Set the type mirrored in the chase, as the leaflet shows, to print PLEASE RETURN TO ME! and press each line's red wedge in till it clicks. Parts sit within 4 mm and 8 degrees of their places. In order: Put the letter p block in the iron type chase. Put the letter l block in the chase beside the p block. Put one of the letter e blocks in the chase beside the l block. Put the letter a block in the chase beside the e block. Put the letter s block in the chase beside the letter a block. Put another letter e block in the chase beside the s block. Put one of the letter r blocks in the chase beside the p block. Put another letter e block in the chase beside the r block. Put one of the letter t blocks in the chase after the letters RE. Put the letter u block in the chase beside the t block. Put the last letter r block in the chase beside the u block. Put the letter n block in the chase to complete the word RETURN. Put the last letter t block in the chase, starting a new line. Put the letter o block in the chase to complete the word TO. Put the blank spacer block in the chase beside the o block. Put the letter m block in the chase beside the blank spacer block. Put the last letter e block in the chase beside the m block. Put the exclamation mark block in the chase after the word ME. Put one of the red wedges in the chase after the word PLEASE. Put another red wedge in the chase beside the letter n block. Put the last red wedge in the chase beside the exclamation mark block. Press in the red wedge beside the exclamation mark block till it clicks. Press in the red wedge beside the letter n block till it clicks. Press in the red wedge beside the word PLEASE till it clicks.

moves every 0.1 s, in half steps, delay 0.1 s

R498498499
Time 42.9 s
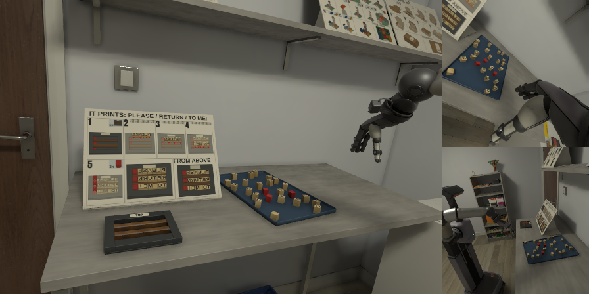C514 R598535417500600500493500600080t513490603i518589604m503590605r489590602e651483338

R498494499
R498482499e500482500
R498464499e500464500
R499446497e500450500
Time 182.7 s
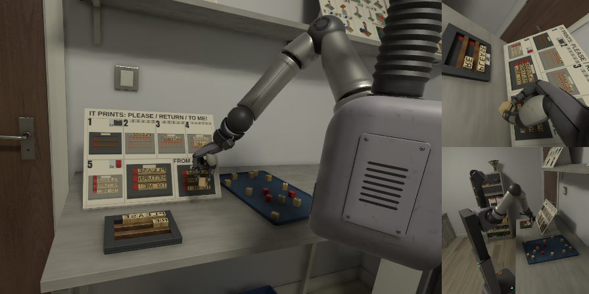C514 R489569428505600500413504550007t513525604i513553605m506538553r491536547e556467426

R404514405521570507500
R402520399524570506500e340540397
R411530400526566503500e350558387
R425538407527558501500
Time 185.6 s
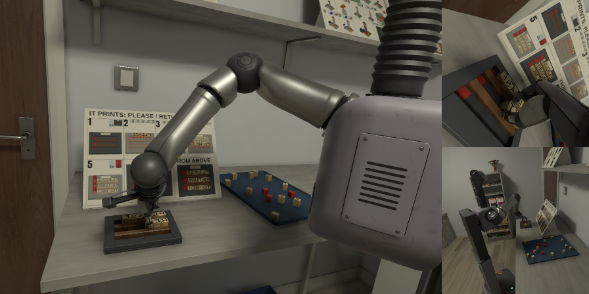C514 R464589402516598509464497593007t514525604i513552605m506538553r491537546e514494404

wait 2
R501500498
Rt501505499i501495499
Rt499500500i500499500
Rt500498500i500501500
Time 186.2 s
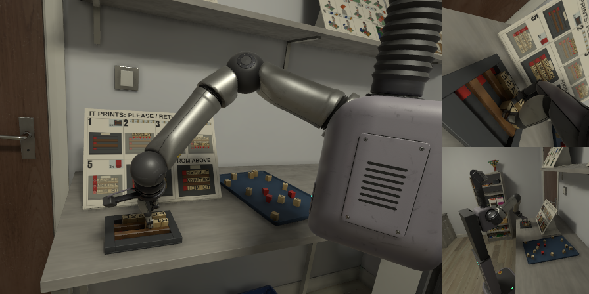C514 R464589402516598509464498593008t513525604i513553605m506538553r491537546e514494404

Rt500497500i500502500
Rt500496500i500504500
hold
Rt501496500
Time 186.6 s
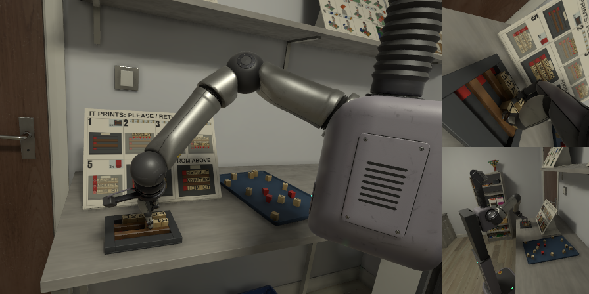C514 R464589402516598509464498593012t513522604i513556606m506538553r491537546e514494404

Ri500502500
R501500498t501497500
hold
Ri500503500
R502500496
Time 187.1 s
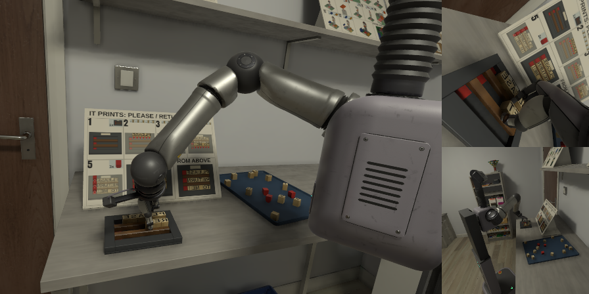C514 R465589402516598509464497593015t513520604i513557605m506538553r491537546e514494404

R502496496
R501492498t500500501
R501484498t500502500i499501500
R501474498i500499500
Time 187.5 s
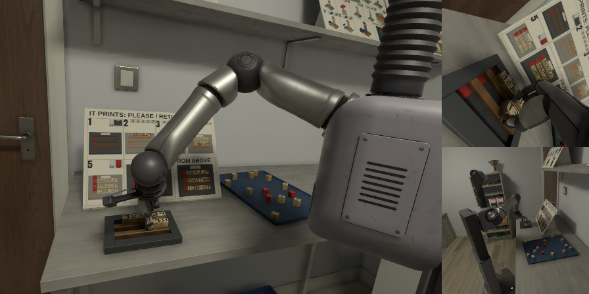C514 R465588402516598509464497593017t514519604i513559605m506538553r491537546e514493404

R517468511496494498500t499501500i499500500m500499504r500499504
R545468534492486493500i501500500m500500505
R579472561488476489500i500501500m499500506r501497506
R604478577485468485500m499500505r501498505
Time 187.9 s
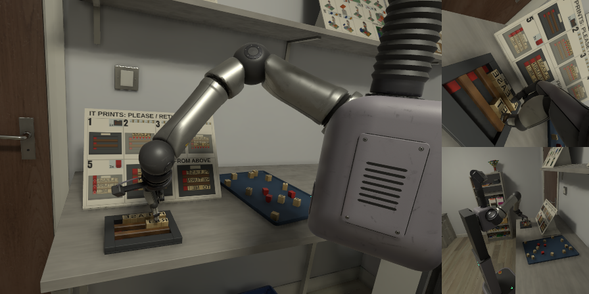C514 R473582409519598506455504589015t513520604i513559605m505537558r491534552e520486411

R617482586486462483500m500500504
R622486589487460482500m500500502r500500503
R621488592490458481500m500500502
R619490596493458480500
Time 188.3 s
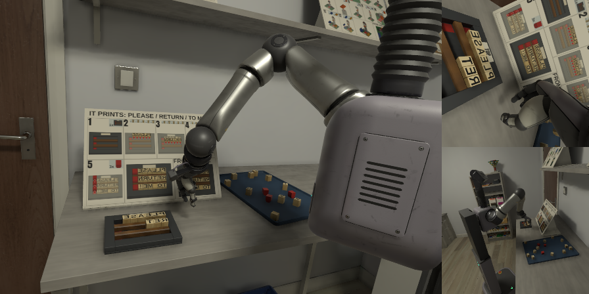C514 R492580423527596504438514577016t513520604i513560605m505537561r492534555e540478427

R615490599494458481500
R611492601496458482500m500500501
R606492603500456484500
R600492606503454486500
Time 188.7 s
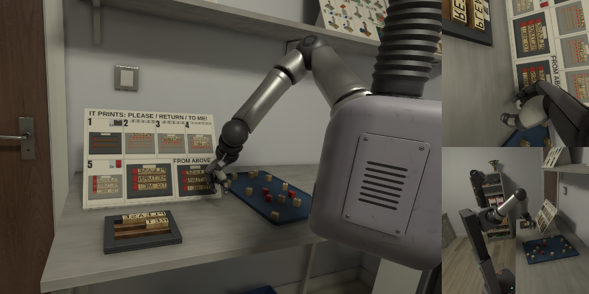C514 R515578444536593511420524555015t513520604i513560605m505537562r492534555e564475435

R590492610506454489500
R581492614507452492500
R573492617510450494500
R563492618511450497500e501474478
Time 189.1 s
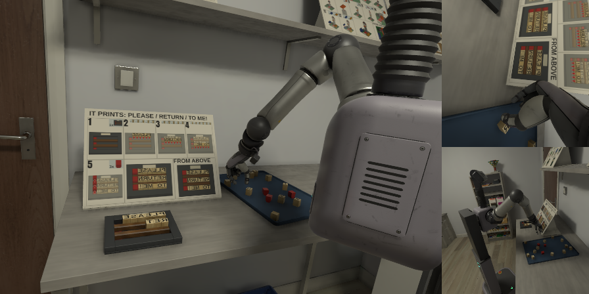C514 R528577462535591523409526533015t513520604i513560605m505537562r492534555e579472434

R549492611511452501500
R534492598512456504500
R515492590510456510500
R505494591510452515500
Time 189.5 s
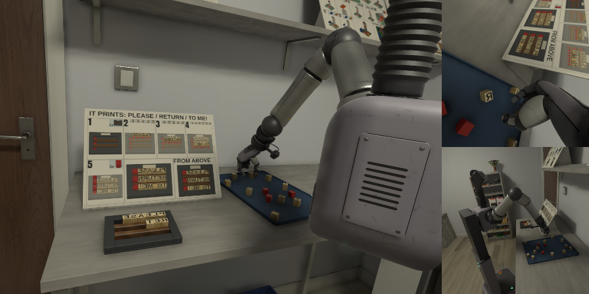C514 R534576484521589539402521504015t513520604i513560605m505537562r492534555e576471433

R493496594507448520500
R480500587506444526500
R470504572504448527500
R467506553502456526500e507570542
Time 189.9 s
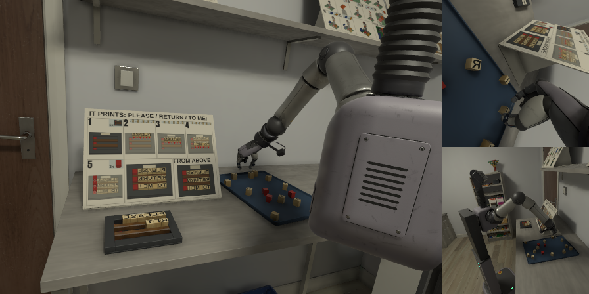C514 R530576499494589545404507473015t513520604i513560605m505537562r492534555e577480440

R473508533500470521500e502556530
R483506516
R491502504502494505500
R496500498501498503500
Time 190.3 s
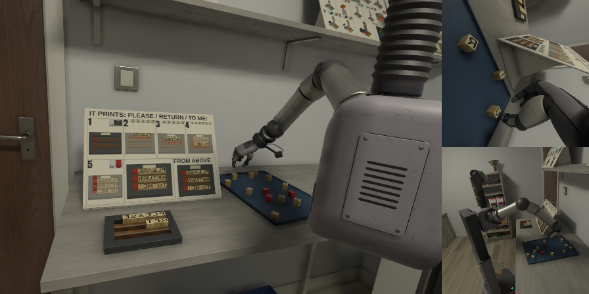C514 R527578502483589543407501463015t513520604i513560605m505537562r492534555e577488444

hold
R500498500
hold
hold
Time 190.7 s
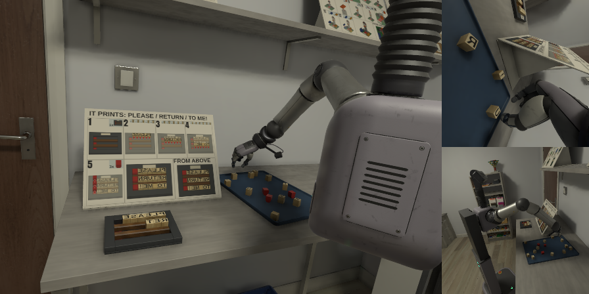C514 R526578503483588543407500463015t513520604i513560605m505537562r492534555e577488444

hold
R494516506t500498500i500501500
R491536516
R490548522t500499500
R492546523
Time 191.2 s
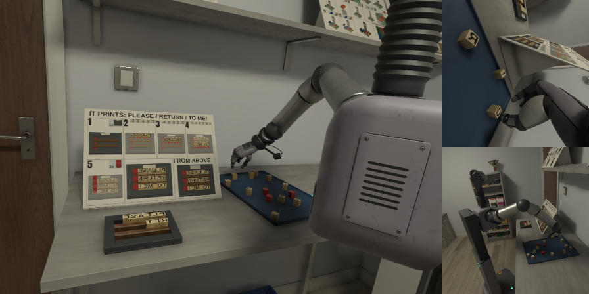C514 R526581504483588543407500463017t513518604i513561605m505537562r492534555e575493446

R493536517
R494524511
R497512505
R499506502
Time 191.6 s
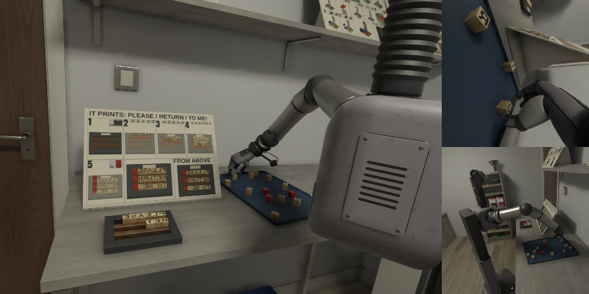C514 R524588508483589543407500463017t513519604i513561605m505537562r492534555e573499448

hold
hold
hold
Rt500504500i500496500
Rt500505500i500495500
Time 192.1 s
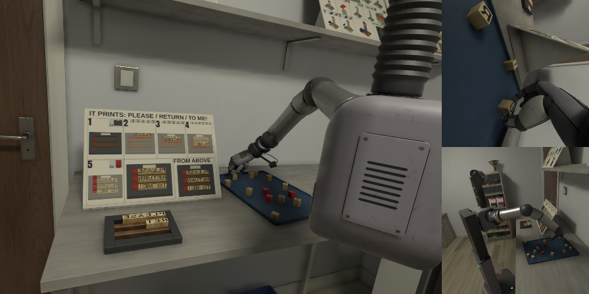C514 R524589508483588543407500463015t513520604i513559605m505537562r492534555e573500448

Rt500505500i500495500
Rt500504500i500495500
Rt500504500i500495500
Ri500495500
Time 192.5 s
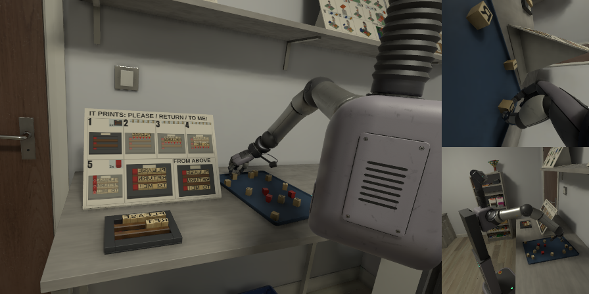C514 R524589508483588543407500463009t513524605i513555606m505537562r492534555e573500448

Rt500501499i500497499
Rt500505498i501494498m500500499r500500499
Rt501510497i502490497m500500497r500500497
Rt501512497i502490497
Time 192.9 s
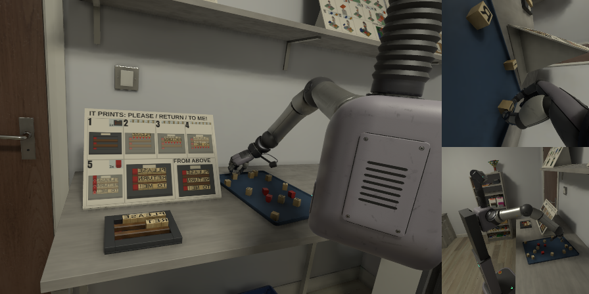C514 R524589508483588543407500463008t513524604i513553605m505537561r492534554e573500448

R498496499m500500497
R499488497i501490497m500500497r500500498
R499478497r500500498
R501464498m500500497r500500498
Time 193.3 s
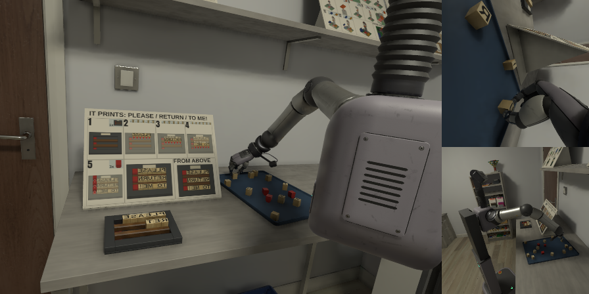C514 R524587508483588543407500463007t513525604i513553605m505537558r492534551e574499448

R498450499
R499426502502502501500m500500498r500500498e498450483
R500402509506506501500m500500498e500436475
R500380525512514502500e501430469
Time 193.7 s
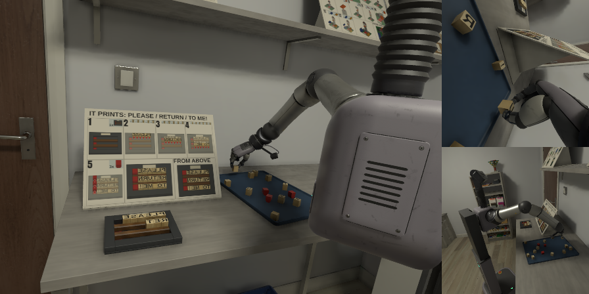C514 R524576509483588545407500464007t513525604i513553605m505537555r492534549e574491445

R503370545520522504500m500500498r500501498e505434466
R507370563529536505500
R508380573537546504500
R510400565538554502500
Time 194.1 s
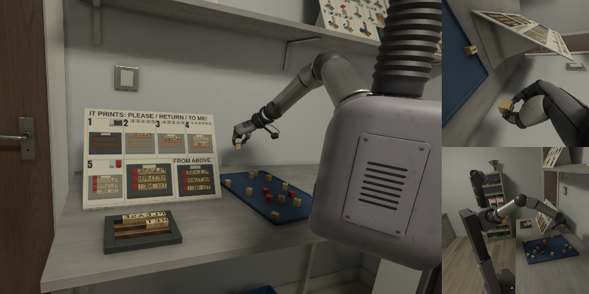C514 R526551521493577563401502487007t513525604i513553605m505537553r492535548e575479439

R510418549537556499500m500501499r500501499
R507442520530554498500
R503460495524550497500
R497474471518546496500e536492492
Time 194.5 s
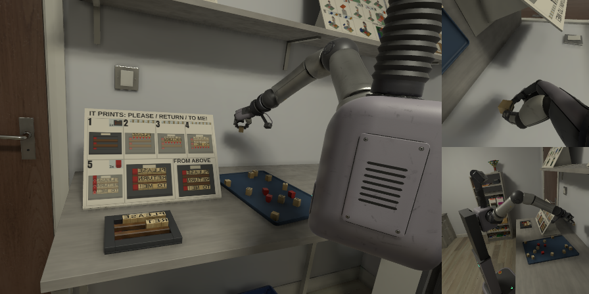C514 R528541525516565574402502520007t513525604i513553605m505538553r492536547e580475436

R491478454515544497500e516486488
R482484431513544498500e493476480
R472488410511544501500e472470476
R462496386505544503500e453466473
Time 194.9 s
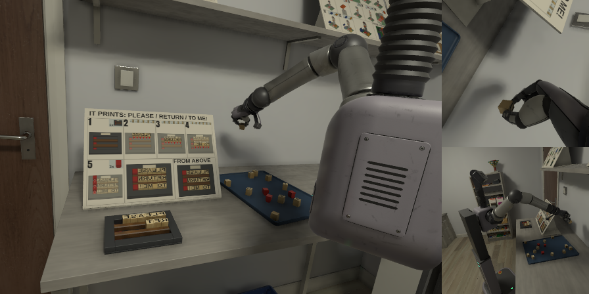C514 R525538513536560571411500545007t513525604i513553605m505538552r492536547e580471433

R452504370503544504500e439466469
R444512360499540506500e429472468
R438516358496536507500e421478469
R435518360494530511500e426490476
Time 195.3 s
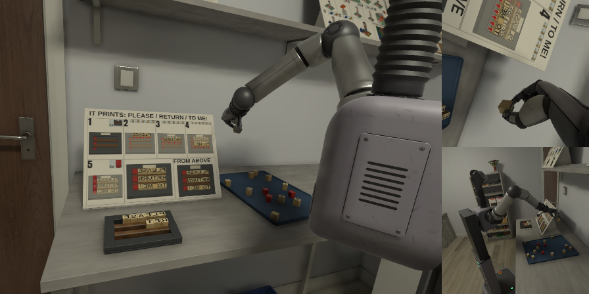C514 R515540488549562561424497565007t513525604i513553605m505538552r492536547e569466427

R432520361494528511500e424496477
R430522364495526513500e418502474
R428524363495524513500
R425526366494522515500
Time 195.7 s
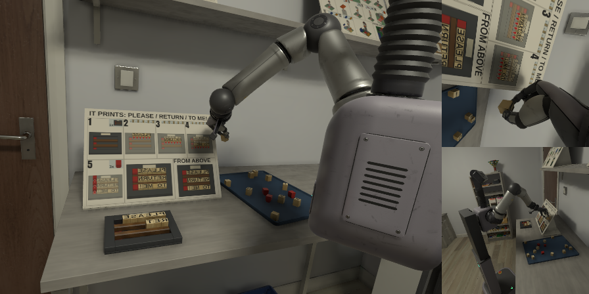C514 R504544467553567552434494575007t513525604i513553605m505538552r492536547e554465423

R425528366494520515500
R423532370493518517500
R422534371493516517500
R421538373495516518500
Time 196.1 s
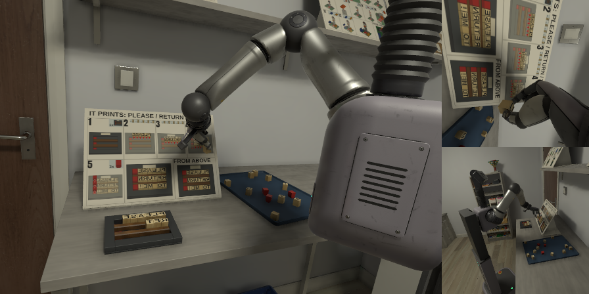C514 R489550441551575543445490583007t513525604i513553605m505538552r492536547e538469415

R420540375495516518500
R419546377496514520500
R418550378496514520500
R421558382497512519500
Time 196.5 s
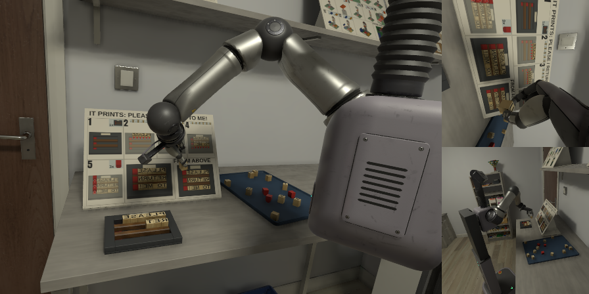C514 R474559419545581536455486588007t513525604i513553605m505538552r492536547e523477404

R424566388497512519500
R432574402498508517500e438588446
R443578417499506515500e448594461
R461576442499504511500e460590476
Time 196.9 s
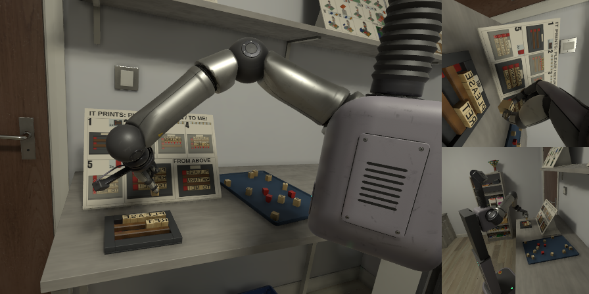C514 R462573402539586533461483590007t513525604i513553605m505538552r492536547e511493394

R476570464498504508500e474580493
R489550483e486556501
R497526494e493532505
Re498514508
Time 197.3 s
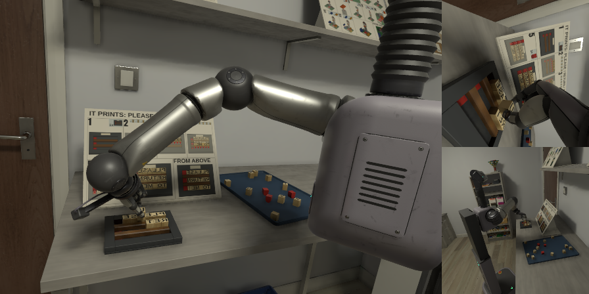C514 R459581399538587532463483591007t513525604i513553605m505538552r492536547e508504393

hold
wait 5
R502498501
hold
R502498501
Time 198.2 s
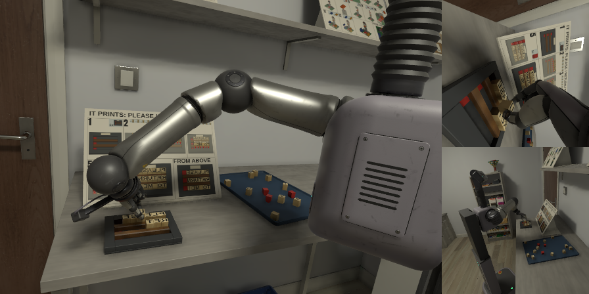C514 R459581399538587532463483591007t513525604i513553605m505538552r492536547e508504394

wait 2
R502506501503496499500
R502514501504494500500
R503520499
R503520499
